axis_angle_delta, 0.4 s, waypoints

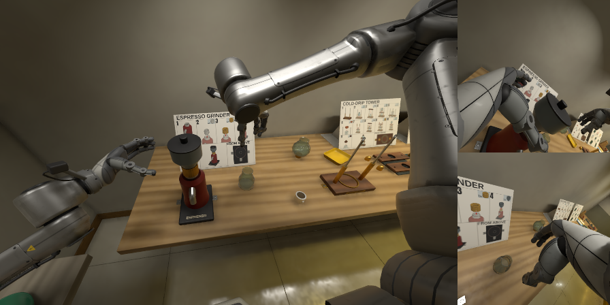R 561 -189 313, -1 0 -100, 55 -84 0, 74, tips 11 5 134, 26 96 135, 6 96 135, -11 43 72. L 544 132 306, 15 -98 -15, -99 -15 0, 104, tips 7 22 126, 25 -126 126, 7 -127 127, -11 -127 123. Base. Head -13 39. Camera 138 -18 610, 76 -17 -63, -22 -98 0

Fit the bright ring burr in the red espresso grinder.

right position: 0.0 0.0 0.0; rotation: 0.32 -0.09 0.94 0.1; gripper: 7.5; thumb: 0.0 -0.1 0.0; index: 0.0 0.0 0.0; middle: 0.0 0.0 0.0; ring: 0.1 0.0 0.0
left position: 0.6 -2.9 -0.6; thumb: 0.1 -0.5 0.3; index: 0.0 0.5 0.4; middle: 0.0 0.6 0.4; ring: 0.0 0.5 0.3
base: 0.0 0.0 0.0
